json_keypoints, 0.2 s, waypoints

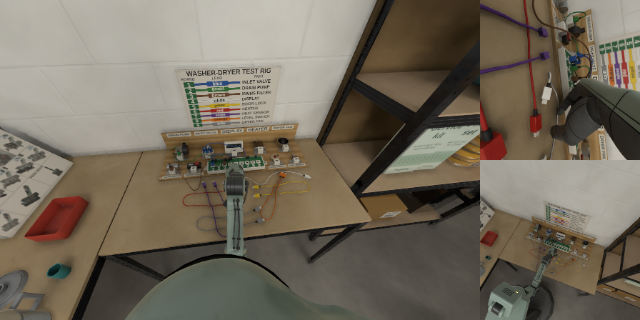R 597 -186 842, 21 -59 -78, 95 32 2, 15, tips 18 33 149, 21 79 150, 8 55 85, -13 49 78. Base. Head -17 46. Camera 107 -24 1516, 67 -20 -72, -29 -96 0
{"arm": {"points": [571.8, -116.0, 935.5, 581.0, -192.1, 841.5, 614.0, -180.8, 842.0], "thumb": [17.8, 32.7, 148.8], "index": [20.6, 78.8, 150.2], "middle": [8.3, 54.6, 84.5], "ring": [-13.5, 48.7, 77.6]}, "base": [0.0, 0.0, 0.000], "head": [-0.296, 0.800]}

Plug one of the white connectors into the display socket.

{"arm": {"points": [567.9, -103.8, 991.6, 580.5, -186.5, 904.0, 611.1, -175.9, 904.4], "thumb": [18.6, 33.6, 148.6], "middle": [7.9, 52.7, 89.2], "ring": [-13.5, 48.5, 79.3]}, "head": [-0.291, 0.809]}
